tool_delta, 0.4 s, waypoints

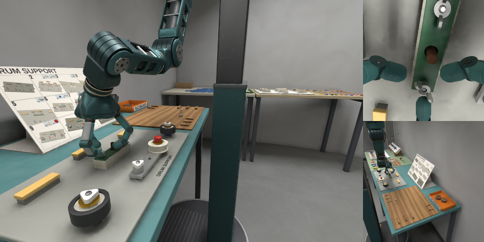R -202 196 407, 0 100 0, 83 0 -55, 42, tips 0 -29 137, 25 15 136, -25 15 136. Base. Camera 234, 0 28 96, 100 1 0

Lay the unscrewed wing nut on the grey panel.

R488508508500500488499t500501500i500500501m500500500 B500500500
